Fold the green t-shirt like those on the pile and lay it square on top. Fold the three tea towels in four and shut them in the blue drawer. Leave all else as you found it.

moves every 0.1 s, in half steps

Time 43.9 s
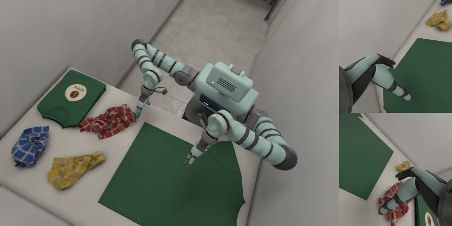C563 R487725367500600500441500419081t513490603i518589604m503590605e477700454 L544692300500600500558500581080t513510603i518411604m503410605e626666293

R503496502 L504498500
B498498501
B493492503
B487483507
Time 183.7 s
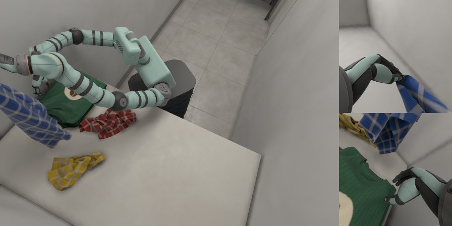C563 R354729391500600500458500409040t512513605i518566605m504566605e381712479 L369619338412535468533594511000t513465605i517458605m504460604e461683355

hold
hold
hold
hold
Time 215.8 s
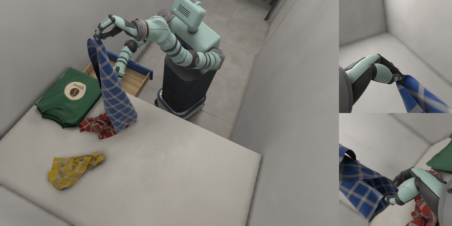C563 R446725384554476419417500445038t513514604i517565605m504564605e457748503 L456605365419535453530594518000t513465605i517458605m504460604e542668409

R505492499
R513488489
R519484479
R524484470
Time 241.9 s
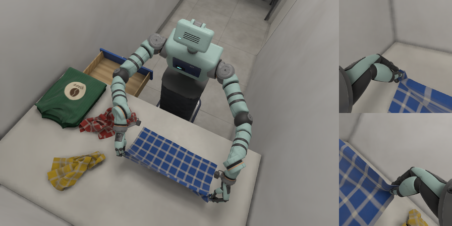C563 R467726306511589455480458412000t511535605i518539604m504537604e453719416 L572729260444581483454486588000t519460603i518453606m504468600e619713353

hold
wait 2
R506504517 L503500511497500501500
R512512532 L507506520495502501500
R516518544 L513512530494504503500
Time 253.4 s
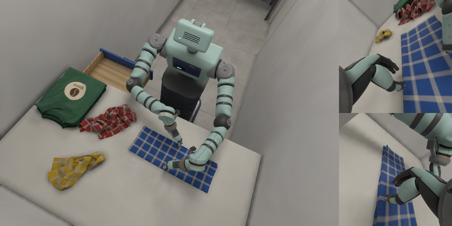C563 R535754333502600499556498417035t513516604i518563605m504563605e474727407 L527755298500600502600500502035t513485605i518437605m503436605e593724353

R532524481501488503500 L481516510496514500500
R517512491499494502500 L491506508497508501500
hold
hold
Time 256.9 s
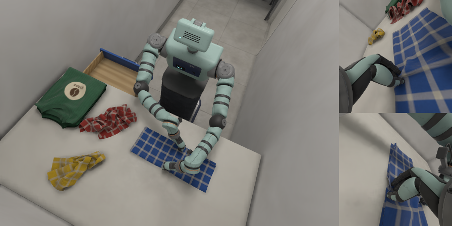C563 R540765330500600499561499421014t512524605i517554606m504547606e482732405 L525765299500600500600500495008t514474606i518452606m503455606e589728355

Rt501506500i500498500m500494500 Li500507500m500506500
Rt501507500i500499499m500494500 Li500508499m500506499
Rt500507500m500494500 Li500508498
Rt501508499m500494499 L502502501t500490497m500503498
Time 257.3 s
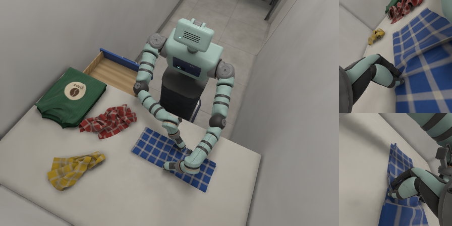C563 R540765330500600499561499421007t512528606i517553605m504542606e482732406 L525765299500600500600500495001t514475605i518459605m503461606e589728355

Rt501510497i500493498m500496498 Lt502475491i498513494m501507496
Rt503524490i500484495m500492495 Lt504464482i497520488m502512493
Rt506534481i499476490m501488492 Lt504461479i497523486m502513492
Rt506533479i499476488 Li497523486
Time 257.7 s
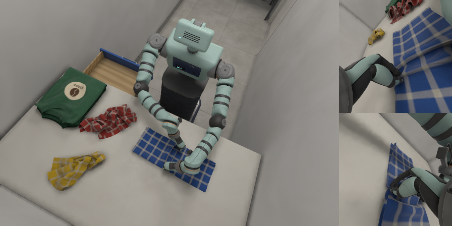C563 R540766329500600500561499421000t512539602i518547604m503536603e482732406 L525766299500600500600500495000t514472605i518459605m503462605e589728355

R500502504t505528482
Rm501492495 Lt505462478i497525485
hold
hold
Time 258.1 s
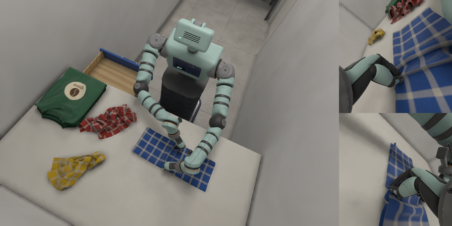C563 R540766330500600500561499421000t512540601i517547604m504534602e481732406 L525766299500600500600500495000t514471605i518459605m503461605e589728355

Rt505527482i499477488m501492495
Lt505462478
R501496503 L502496504
R501488505 L501486505
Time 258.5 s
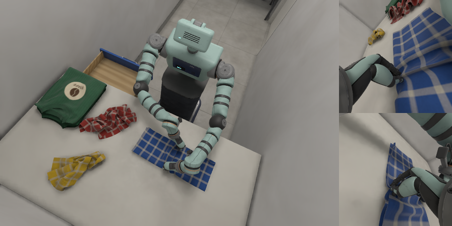C563 R540765330500600500561500421000t513541601i518546604m504531600e481732406 L525765299500600500600500496000t514471605i518459605m503461605e589728355

R502476508 L503476506
R502466508 L504466509
R501462510 L502462513
R499462509 L502460513
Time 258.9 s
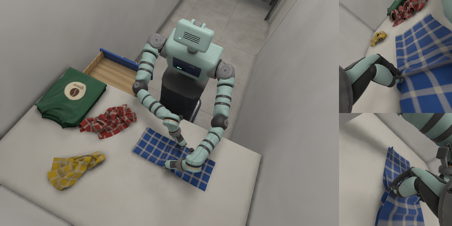C563 R541759331500600500561500421000t513542601i518546604m504531600e480729405 L525759300500600500600500495000t514471605i518459605m503461605e592727354

R500464507 L502462508
R502464508 L502464508
R500470507 L501470510
R501478505 L502478508
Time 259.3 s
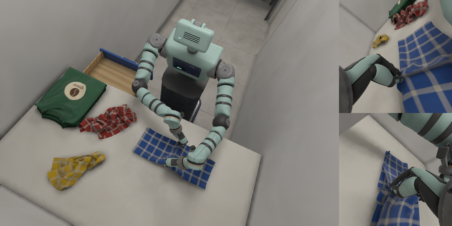C563 R541752332500600500561500421000t513542601i518546604m504531600e480725404 L526752301499600500600501496000t514471605i518459605m503461605e593724353

R500486504 L501486505
L500492504
hold
hold
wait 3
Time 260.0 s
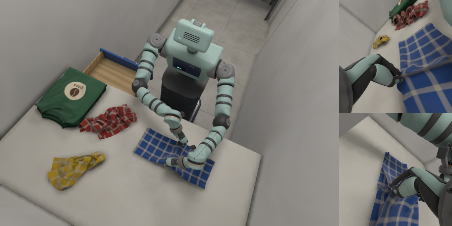C563 R541751332500600500561500421000t513542601i518546604m504531600e480724404 L526751301500600500600500495000t514471605i518459605m503461605e593724353

R501504503500496500500 L501502503
R502512501500490500500 L501506503
R504518498500486500500 L502510504
R505520499500484500500 L503512502
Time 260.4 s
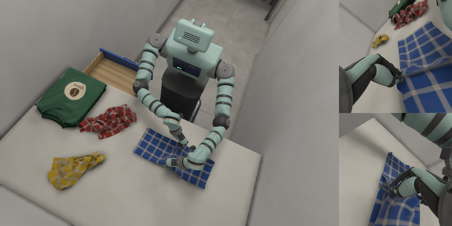C563 R542755331500600500567500426000t513542601i518546604m504531600e481726404 L526753301500600500600500495000t514471605i518459605m503461605e593725353

R505522499500482500500 L502514501
R504522498498482499500 L502514501
R503518499498486499500 L501508503
R500510500500492500500 L501504503
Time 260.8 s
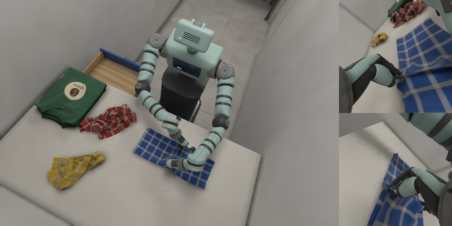C563 R543760330500600500575500434000t513542601i518546604m504531600e484729404 L526756300500600500600501495000t514471605i518459605m503461605e593726354

hold
R500498504
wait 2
Rt505524485i498479489m500497498
Rt503513493i499488494m499506502
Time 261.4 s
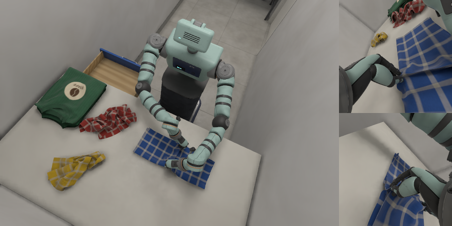C563 R543760330500600500576500435000t513542601i518546604m504531600e485729404 L526757300500600500600500495000t514471605i518459605m503461605e593726354

Rt500488502i500507500m498520505
Rt500471503i501519501m498533505
Rt499466504i501522501m498529506
Rt499473502i499517500m501517501
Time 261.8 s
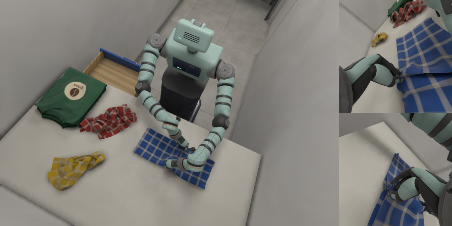C563 R543760330500600500576500435026t513521604i519562605m502558605e485729404 L526757300500600500600500495000t514471605i518459605m503461605e593726354

Rt500489500i499507500m501510500
Rt500498500i499501500
hold
hold
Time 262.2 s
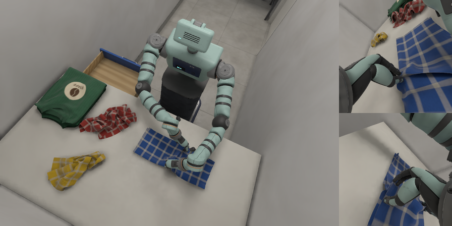C563 R543760330500600500576500435045t513511604i518568605m503568605e485729404 L526757300500600500600500495000t514471605i518459605m503461605e593726354

hold
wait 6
R501500503
R501502503
R501506503
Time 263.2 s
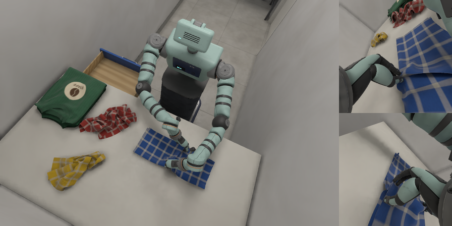C563 R543761330500600500576500435045t513511605i518568605m503568605e485729404 L526757300500600500600500495000t514471605i518459605m503461605e593726354

R498508503
R498510503
R498510503
R500508504
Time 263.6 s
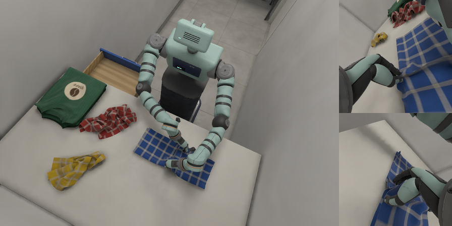C563 R543764330500600500576500435045t513511605i518568605m503568605e485731404 L526757300500600500600500495000t514471605i518459605m503461605e593726354

R500506504
hold
R498500503
hold
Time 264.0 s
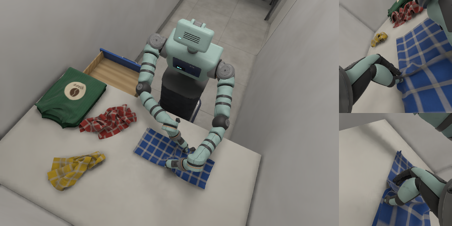C563 R543765330500600500576500435045t513511605i518568605m503568605e485731405 L526757300500600500600500495000t514471605i518459605m503461605e593726354

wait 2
R499498502t500506500i500495500m500495500
R498498499
Ri500495500m500495500
Rt500505500i500495500m500495500
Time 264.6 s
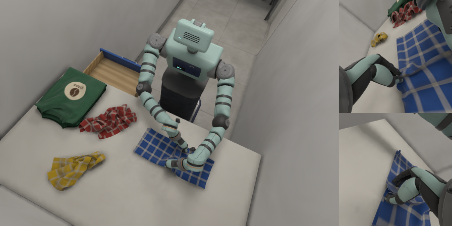C563 R543765329500600500576500435036t513515605i518564605m503563605e486731405 L526757300500600500600500495000t514471605i518459605m503461605e593726354

Ri500495500m500495500
Rt500504500i500496500m500495500
Rt500504500i500496500m500495500
Rt500505500i500496500m500494500
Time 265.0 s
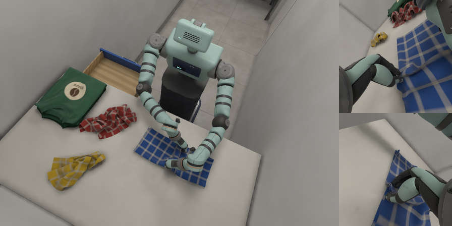C563 R543765329500600500576500435027t513519605i518558605m503558606e486731405 L526757300500600500600500495000t514471605i518459605m503461605e593726354

Rt500505500i500496500m500494500
Rt500505500i500495500m500494500
Rt500505500i500496500m500494500
Rt500505499i500495500m500494499
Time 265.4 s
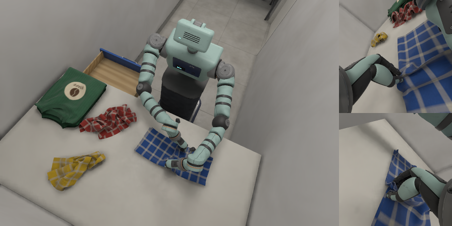C563 R543765329500600500576500435016t513523605i518553605m503551606e486731405 L526757300500600500600500495000t514471605i518459605m503461605e593726354

Rt500506499i500495500m500494499
Rt500506500i500495500m500494500
Ri500495500m500495500
Rt500505500i500495500m500494500
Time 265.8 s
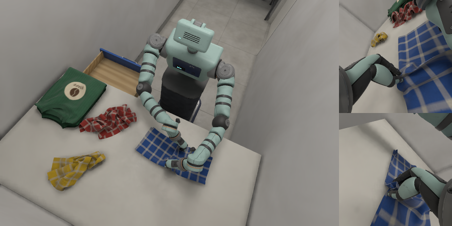C563 R543765329500600500576500435007t512528605i518548606m503546606e486731405 L526757300500600500600500495000t514471605i518459605m503461605e593726354

Rt501507499i500494500m500493499
R498500503t501508499i500494499m500493499
Rt501503499i500492498
Rt501511497i499492497m501495497
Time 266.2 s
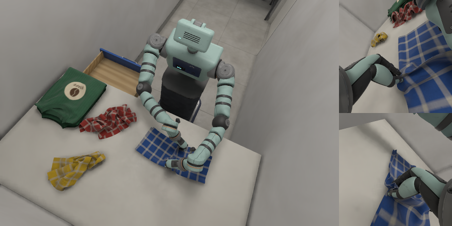C563 R543765329500600500576500435003t512528606i519545606m502542607e486731405 L527757300500600500600500496000t514471605i518459605m503461605e593726354

Rt503526489i498483492m502490494
Rt506538480i496476487m502486491 L500496504
Rt507541477i497473485m502485491
hold
R500494504 L501492505
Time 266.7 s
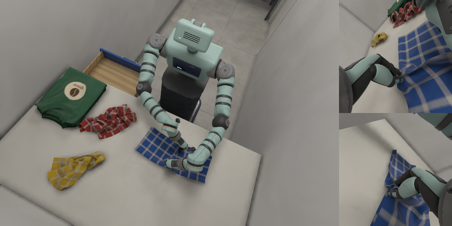C563 R543765329500600500576500435001t512529605i518543606m503542606e486731405 L526757300500600500600500495000t514471605i518459605m503461605e593726354

R499484506t507541476i497473484m502484490 L501488505
R499474509 L502482508
R499466509 L503474511
R499462509 L504472509
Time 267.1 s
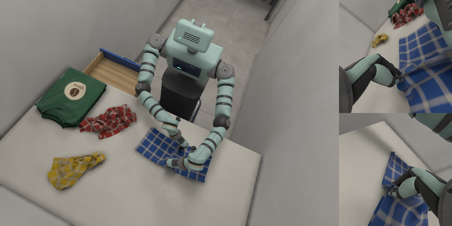C563 R543761330500600500576500435000t512529605i518543606m503542606e485729404 L527754301500600500600500496000t514471605i518459605m503461605e594725353

R498460511t507541476 L502474508
R500462512 L501476510
R499464509 L502476508
R500468507 L502478508
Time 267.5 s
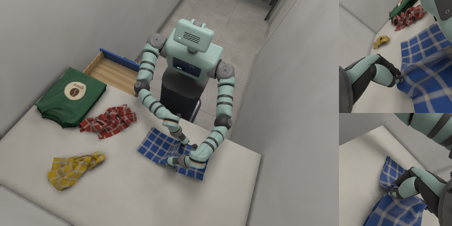C563 R543753331500600500576500435000t512529605i518543606m503542606e483726404 L527749302500600500600500496000t514471605i518459605m503461605e595724353

R500476507 L502484508
R499486506 L501490505
hold
hold
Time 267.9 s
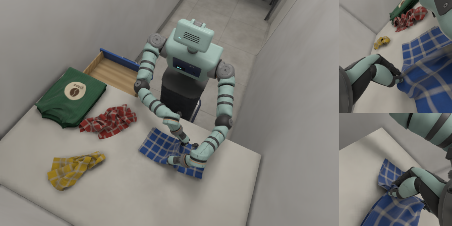C563 R543750332500600500576500435000t512529605i518543606m503542606e483724404 L528747302500600500600500496000t514471605i518459605m503461605e596723353

hold
hold
R500482507 L502478508
R502466513 L502460513
R502450520 L503444518
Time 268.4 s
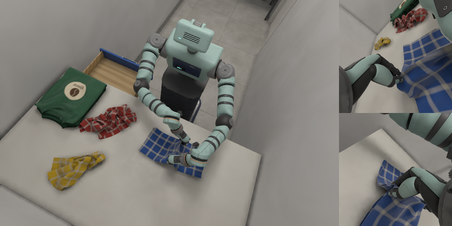C563 R543747333500600500576500435000t512529605i518543606m503542606e482723403 L528743303500600500600500496000t514471605i518459605m503461605e596721352

R504442525 L506432522
R503440527 L507428525
R503438527 L506430526
R504436530500498500500 L507432527501498498500
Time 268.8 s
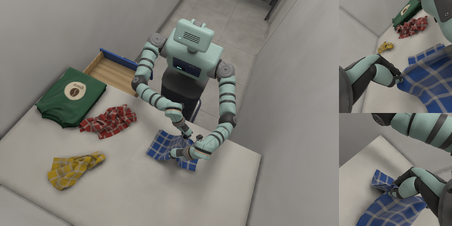C563 R544735338500600500576500435000t512529605i518543606m503542606e480716403 L530729308500600500600500496000t514471605i518459605m503461605e599715352

R502438533500496500500 L506432529501496498500
R499436534500494500500 L506432529500494500500
R501434535500492500500 L505434531500492500500
R500434537502492501500 L507434532500492500500
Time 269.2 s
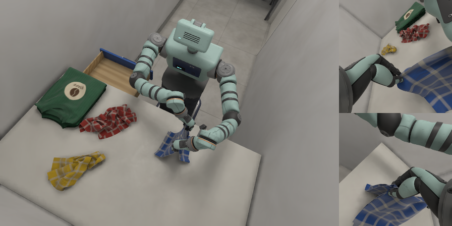C563 R545721345500600499578500438000t512529605i518543606m503542606e478708404 L531714313500600500600500500000t514471605i518459605m503461605e602708352

R496436539502492501500 L508438535500492500500
R493442544500490500500 L508442539500490500500
R490448550501488498500 L509448544500488500500
R487462555501482498500 L509462552502482501500
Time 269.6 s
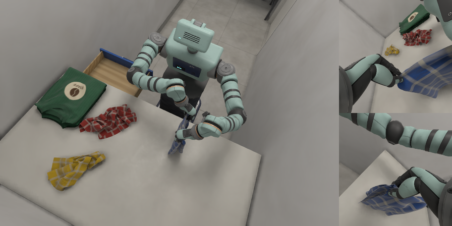C563 R544709354500600500583500444000t512529605i518543606m503542606e474701406 L533702321500600500600500508000t514471605i518459605m503461605e606701352

R483476557500476500500 L509476556502474501500
R477484560500472500500 L505484559500470500500
R471488562502468501500 L503486562500468500500
R464488562502468501500 L502488564500468500500
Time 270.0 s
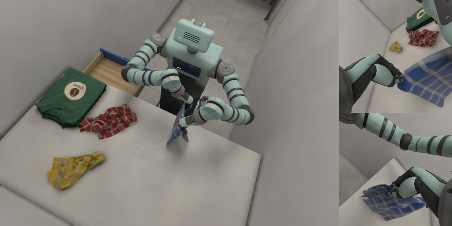C563 R539705367500600499593500462000t512529605i518543606m503541606e467701408 L535699334500600499595500530000t514471605i518459605m503461605e615698353

R462490561502472501500 L502490564503472499500
R461492563502474501500 L501490563503474499500
R461494560503474499500 L501492563500474500500
R459496559503474499500 L501494563500474500500
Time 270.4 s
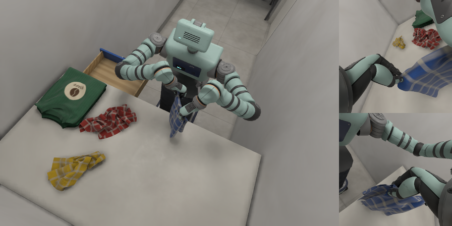C563 R531704380500600500598500482000t512529605i518543606m503541606e458702413 L535697347500600499587500549000t514471605i518459605m503461605e619691356

R458496557500476500500 L500494560502476501500
R468498544500482500500 L500494548502484501500
R479498529502488501500 L500496532501490498500t504462478
R491498516 L501498514501494498500
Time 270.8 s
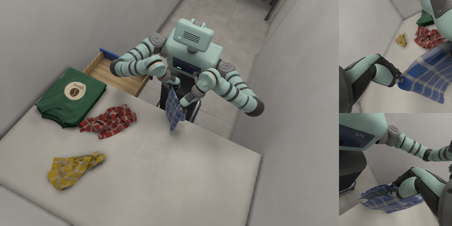C563 R524703389500600499600500496000t512529605i518543606m503541606e452703418 L535697357500600500579500561000t514471605i518459605m503461605e620685358

hold
hold
hold
hold
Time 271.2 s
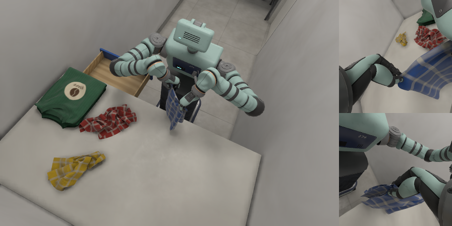C563 R524704390500600500600500496000t512529605i518543606m503541606e451703418 L536697358500600500579500562000t514471605i518459605m503461605e620684358

hold
L498496503i496526484
R499498502
hold
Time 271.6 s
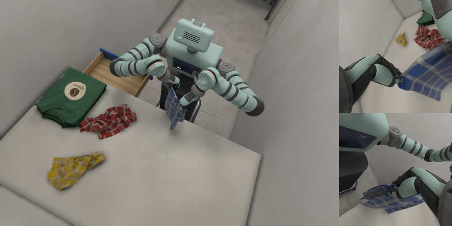C563 R523704390500600500600500496000t512529605i518543606m503541606e451703418 L535697358500600500579500561000t514471605i518459605m503461605e620684358

hold
hold
hold
hold
